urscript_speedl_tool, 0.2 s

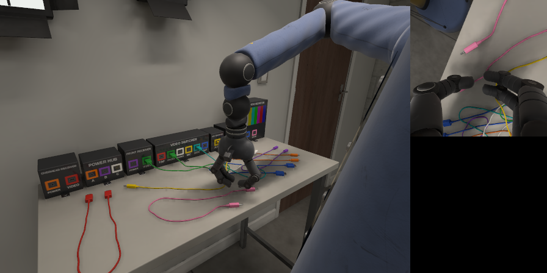R 99 383 629, 4 100 9, -88 0 48, 16, tips 0 -20 158, 15 18 160, -15 18 160. Base. Camera 423, 0 33 95, 100 0 0

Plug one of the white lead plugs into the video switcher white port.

speedl(in_tool([0.001, -0.001, -0.007, 0.00, 0.00, 0.00]), a=5)
rq_move(228)
set_thumb([0.000, 0.000, 0.000])
set_index([0.000, 0.000, 0.000])
set_middle([0.000, 0.000, 0.000])
set_base([0.000, 0.000, 0.00])
